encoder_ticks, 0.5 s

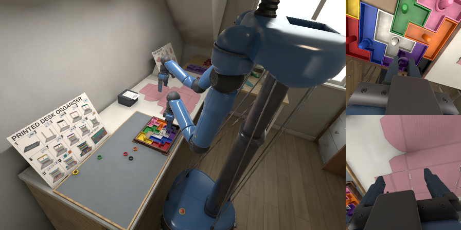R joints 16 23 86 0 -110 -16, 551 -352 139, 0 0 -100, 0 -100 0, 94. L joints -42 -1 109 0 -108 52, 335 -12 83, 0 0 -100, 18 -98 0, 24. Torso joints 745. Base. Camera 51 830 869, 24 -75 -61, -91 -39 12
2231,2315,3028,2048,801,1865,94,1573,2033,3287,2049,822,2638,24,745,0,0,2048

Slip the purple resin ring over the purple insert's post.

2231,2315,3029,2048,801,1865,94,1572,2024,3244,2049,873,2639,34,745,0,0,2048
